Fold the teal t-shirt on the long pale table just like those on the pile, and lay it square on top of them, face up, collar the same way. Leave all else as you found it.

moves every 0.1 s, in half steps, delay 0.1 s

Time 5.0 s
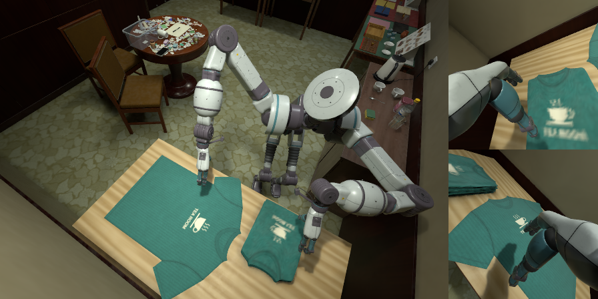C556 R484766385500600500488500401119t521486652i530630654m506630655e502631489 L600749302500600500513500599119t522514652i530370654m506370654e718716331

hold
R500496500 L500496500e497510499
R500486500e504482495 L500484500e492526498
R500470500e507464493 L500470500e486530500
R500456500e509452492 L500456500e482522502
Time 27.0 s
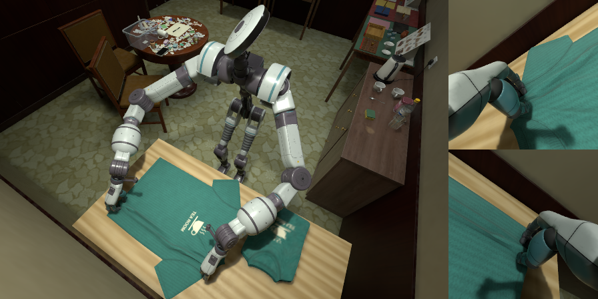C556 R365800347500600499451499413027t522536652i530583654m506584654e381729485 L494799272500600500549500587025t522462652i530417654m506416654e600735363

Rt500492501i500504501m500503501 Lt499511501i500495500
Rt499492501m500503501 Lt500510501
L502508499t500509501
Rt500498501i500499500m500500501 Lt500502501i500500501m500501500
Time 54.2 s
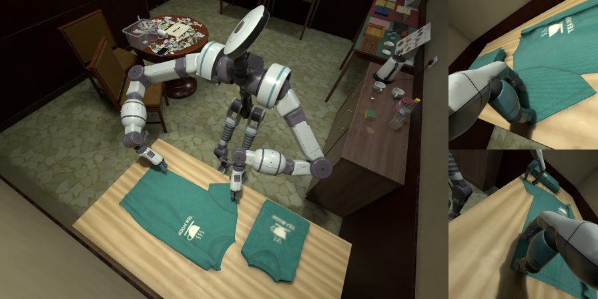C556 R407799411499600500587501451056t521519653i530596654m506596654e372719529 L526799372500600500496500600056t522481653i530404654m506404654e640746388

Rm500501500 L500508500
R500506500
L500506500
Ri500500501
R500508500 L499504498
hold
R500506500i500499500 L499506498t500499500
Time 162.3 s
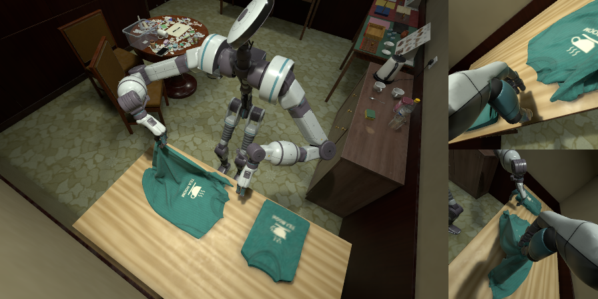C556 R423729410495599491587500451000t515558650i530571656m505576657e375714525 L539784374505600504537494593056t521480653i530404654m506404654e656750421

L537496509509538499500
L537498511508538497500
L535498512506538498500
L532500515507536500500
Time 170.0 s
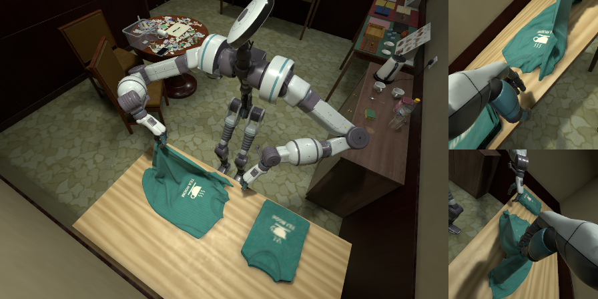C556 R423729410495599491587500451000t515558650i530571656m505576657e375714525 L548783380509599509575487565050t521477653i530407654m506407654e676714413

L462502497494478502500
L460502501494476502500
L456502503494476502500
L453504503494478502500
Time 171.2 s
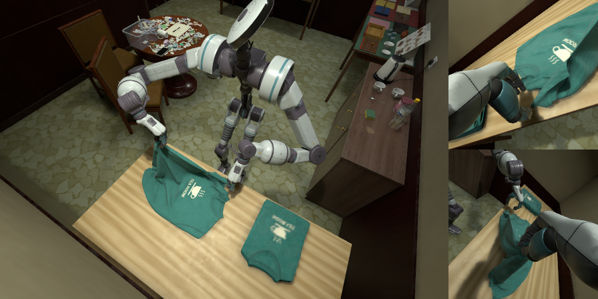C556 R423729410495599491587500451000t515558650i530571656m505576657e375714525 L524786382502600504537496593050t521477653i530407654m506407654e644760419

L472510509497478502500
L478510507496480501500
L483516507496484501500e469524511
L487522506497490499500e482514510
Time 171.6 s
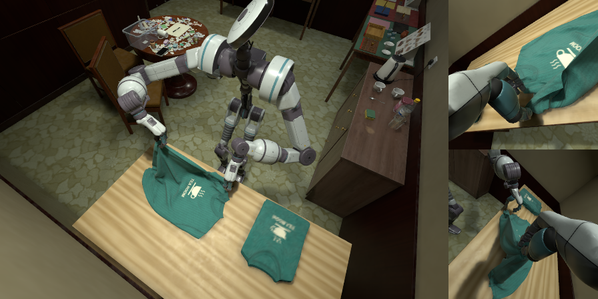C556 R423729410495599491587500451000t515558650i530571656m505576657e375714525 L518788383500600502523499597050t521477653i530407654m506407654e634769423

L489528505e491510511
L491530504500498500500e496508512
L493532505500498500500
L495528503
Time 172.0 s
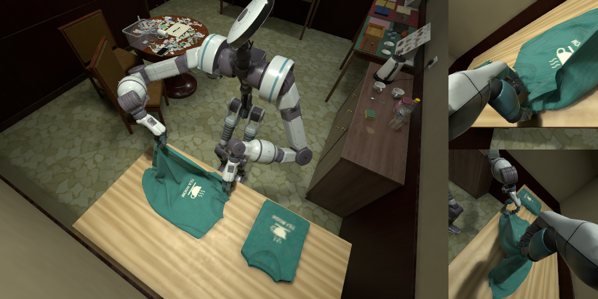C556 R423729410495599491587500451000t515558650i530571656m505576657e375714525 L516793384500600501518499598050t521477653i530407654m506407654e631771425

L497522502500498500500
L498518501500498500500
L498510501
L500504500
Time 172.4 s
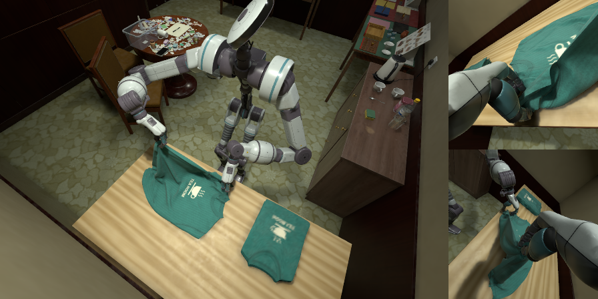C556 R423729410495599491587500451000t515558650i530571656m505576657e375714525 L515798384500600501516499599050t521477653i530407654m506407654e631773427

hold
hold
L500502500
L500504500t500497500i500503500m500504500
Lt500496500i500504500m500505500
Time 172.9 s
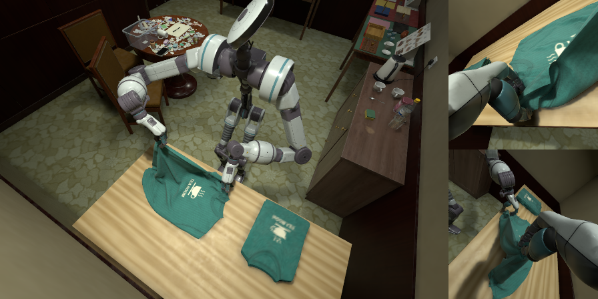C556 R423729410495599491587500451000t515558650i530571656m505576657e375714525 L515798384500600500516500599050t521477653i530407654m506407654e631773428

Li500504500
Lt500496500m500501500
Lt501485498i500509499m500504499
Lt502475494i500516497m500508498
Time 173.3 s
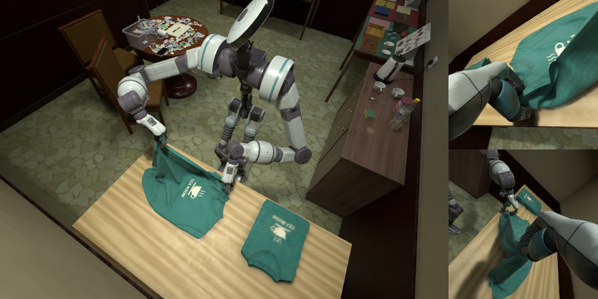C556 R423729410495599491587500451000t515558650i530571656m505576657e375714525 L515799384500600500516500599042t522473653i530410654m506411654e631773428

Lt502473493i500518496m500510498
Lt501484495m500509498
Lt500496500i500504500m500505500
Lt499504502i500500501
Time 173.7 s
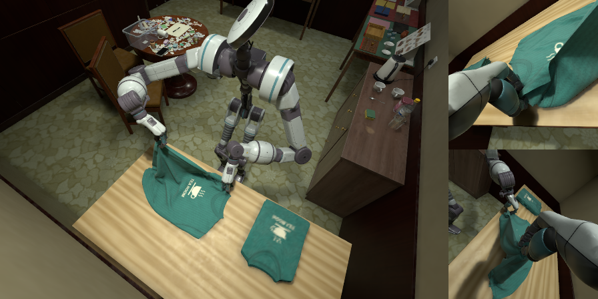C556 R423729410495599491587500451000t515558650i530571656m505576657e375714525 L515799385500600500516500599003t523448647i530427651m506422652e631773428

Lt499505502
Lt499505502i500499501m500501501
Lt500502502i500500501m500502501
Lt500499500i500501500m500502500
Lt501495499i500504499m500503499
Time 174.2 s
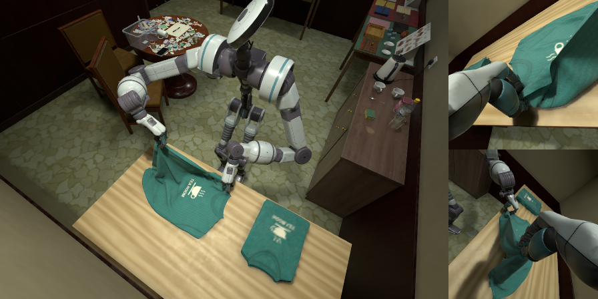C556 R423729410495599491587500451000t515558650i530571656m505576657e375714525 L515799384500600500516500599008t522454651i530426653m506424654e631773428

Lt501490497i500508498m500505499
Lt501488496i500509497m500506498
Lt502479491i500515494m500509497
Lt503476489i499517493m501509496
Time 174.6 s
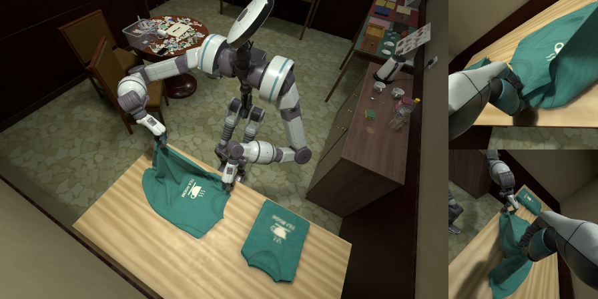C556 R423729410495599491587500451000t515558650i530571656m505576657e375714525 L515799384500600500516500599001t523450650i530429652m506428653e631773428

Lt503474488i499518492m501509496
Lt503473488i499519493
Li500520492m500509497
Lt503473487
Lt503471487i499522491m500510496
Lm501510496
hold
Lt503470485i498523490m501511495
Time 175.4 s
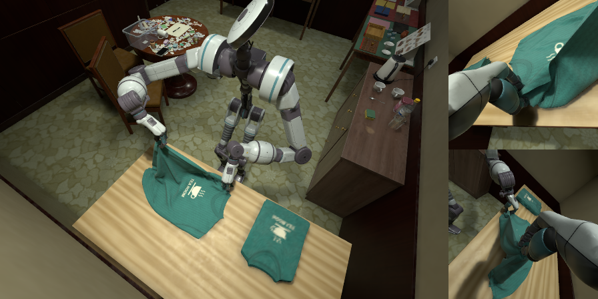C556 R423729410495599491587500451000t515558650i530571656m505576657e375714525 L515799384500600500516500599000t523449651i531429654m506431653e631773428

Lt503469485
Li498524490m500511495
hold
R500500500 L500500500498500501500
R503502501 L500498500498502501500t506468485m501511495
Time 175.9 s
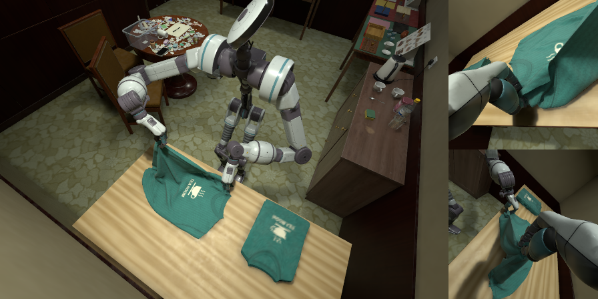C556 R423729410495599491587500451000t515558650i530571656m505576657e375714525 L515799384500600500516500599000t520449651i524429654m506432653e631773428

R504504502 L503498501497506502500
R507506503 L504496499495508503500i504525489
R507506503 L506496501492510503500
R508508502 L507496500491510504500
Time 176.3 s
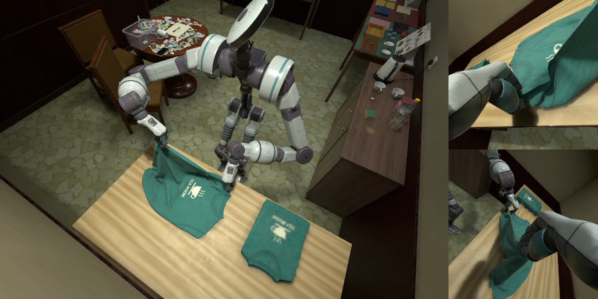C556 R424730410495599491587500451000t515558650i530571656m505576657e375714525 L515798384498600498520502598000t522449651i527429654m506433653e634771428

R508508502 L506496501491512504500t502467484
R508508502 L506494501492512506500i493522490m501511495
R508506502 L506494501493512505500
R508508502 L507496500493512505500i492519491
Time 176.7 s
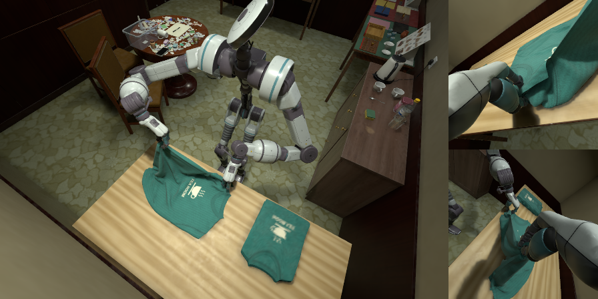C556 R426731411495599491587500451000t515558650i530571656m505576657e375715525 L516797384496600492527509596000t522447651i537434653m506433653e640768428

R509508503 L507496500491512504500i490516493
R509508503 L508496502491512504500e535474495
R509508503 L508494502492510506500i492518491m500512494
R508508502 L507496500492510506500t505469485i495521490
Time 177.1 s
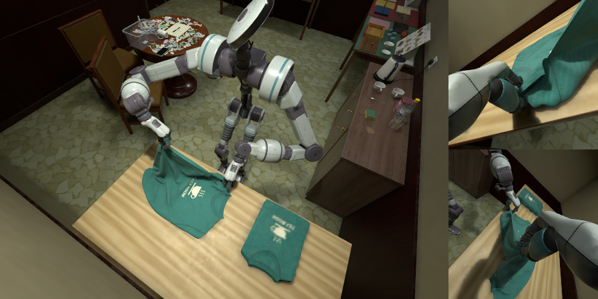C556 R427733411494599491587500451000t515558650i530571656m505576657e375716526 L518796384492599487535515593000t521446651i534435654m507433653e646763427

R508508502 L507496500492512506500i496522489
R508508502 L507496500491512504500m501514494
R509508503 L509496499491512504500
R509508503 L507498500491512504500
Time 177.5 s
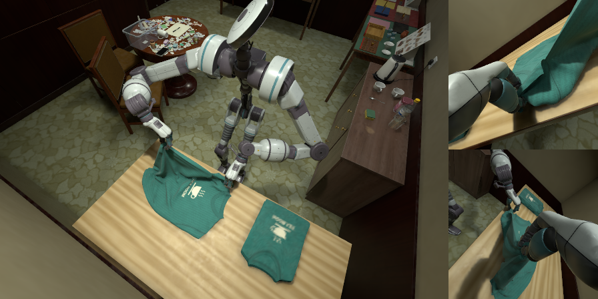C556 R429735411495599491587500451000t515558650i530571656m505576657e376716526 L519795384488598481541522589000t518446651i530433654m505431654e652758427

R509508503 L507498500492512506500i498524488
R508508502 L508498502492512506500t508469484
R510508500 L510496500492512506500
R510508500 L508498502491512504500
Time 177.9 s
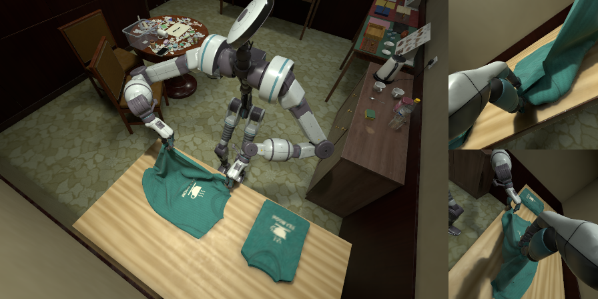C556 R431736412495599491587500451000t515558650i530571656m505576657e376717526 L520795383483596477547529583000t518445651i529433654m504433654e658753427

R509508503 L507498500491512504500
R508508504 L508500502491512504500
R509508503 L510498500492514506500
R508508502 L510498500492514506500
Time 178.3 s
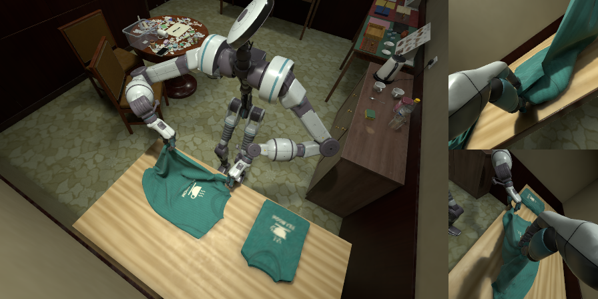C556 R433738412495599491587500451000t515558650i530571656m505576657e376718527 L522795383479594472553535577000t517445650i529433654m504433654e664747427

R510508500 L510498500491514504500
R508508502 L510500500491512504500e523468499
R509508503 L510500500491512508500e524468500
R509506503 L510500500492512510500e526468506
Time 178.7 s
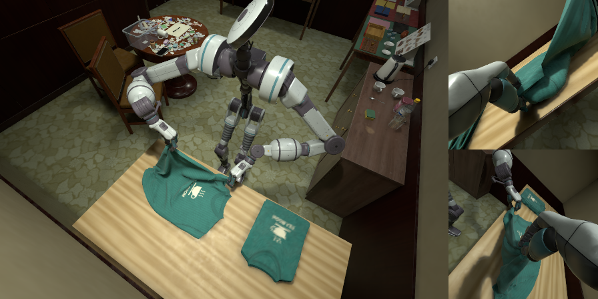C556 R435740413495599491587500451000t515558650i530571656m505576657e377719527 L523794384473591469559541570000t517445650i529433654m504433654e669741427

R511510502 L510500500492512510500
R508504502 L512498499492512510500
R509510503 L513502501493512512500
R509508503 L512500499492514513500
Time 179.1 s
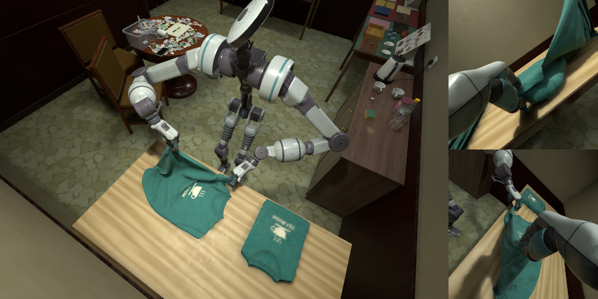C556 R436741413495599491587500451000t515558650i530571656m505576657e377719527 L525794384464587467561549562000t517445650i529433654m504433654e673736429

R509508503 L510500500492514513500
R509508503 L513502501491512511500
R509508503 L511502502492512510500
R511508502 L511502502493512512500
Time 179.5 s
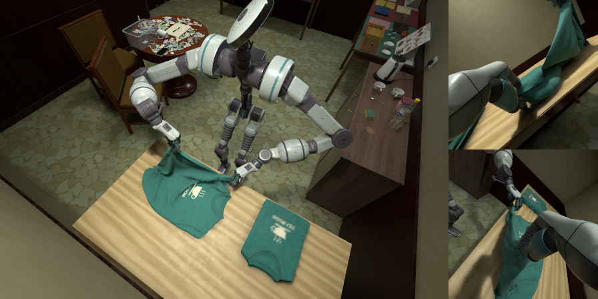C556 R438743414495599491587500451000t515558650i530571656m505576657e377720528 L526794384454582466562557554000t517445650i529433654m504433654e677733435

R511508502 L510500500492514513500
R511508502 L513502501492514513500
R509506503 L510500500492512513500
R507506503 L510500500494510509500
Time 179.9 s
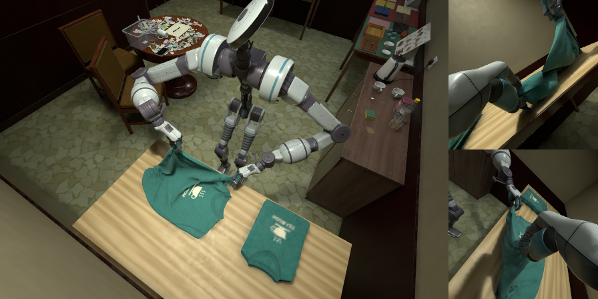C556 R440745414495599491587500451000t515558650i530571656m505576657e378721528 L528794384445576466562565545000t517445651i529433654m504433654e678737448

R507506503 L510502500495508506500
R506506501 L512502499495508506500
R507506503 L514506500494508509500
R508506504 L516504502493510512500
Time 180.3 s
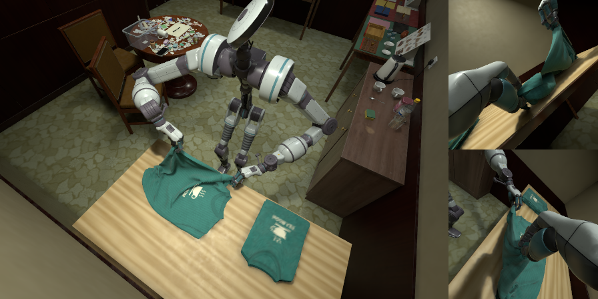C556 R442746414495599491587500451000t515558650i530571656m505576657e378722528 L529795385439572467561569538000t517445651i529433654m504433654e671751473

R509506503 L516502502492512513500
R511508502 L514502500492514513500
R510508500 L516504499492514513500
R510508500 L513502498493512512500
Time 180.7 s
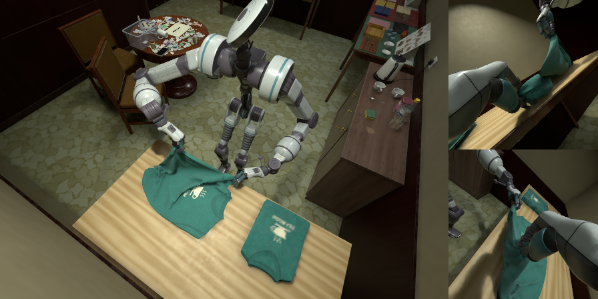C556 R443747415495599491587500451000t515558650i530571656m505576657e379722528 L532795385431565469558576529000t517446651i529433654m504433654e654764494

R508504502 L512500499493510512500
R507504503 L509500499494508509500
R504502502 L507498500
L506498498498502504500
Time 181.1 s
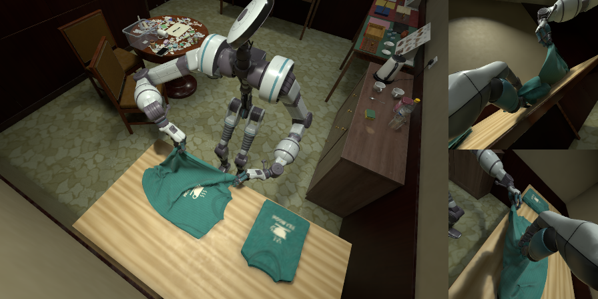C556 R445748416495599491587500451000t515558650i530571656m505576657e379723528 L533796386424558472554581521000t517445651i529433654m504433654e648768497

Le493504505
hold
hold
hold
